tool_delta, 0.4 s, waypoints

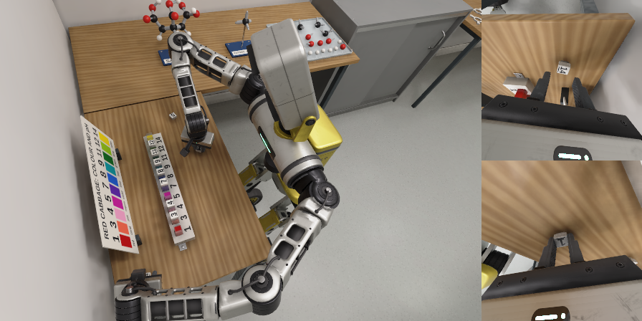R -42 927 627, 5 98 20, -97 0 23, 23. L -163 898 143, -7 89 45, -99 0 -15, 44. Base. Camera 950, 11 84 53, 99 -13 0

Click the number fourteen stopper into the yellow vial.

R502499461499500493490 L500500500 B500500500
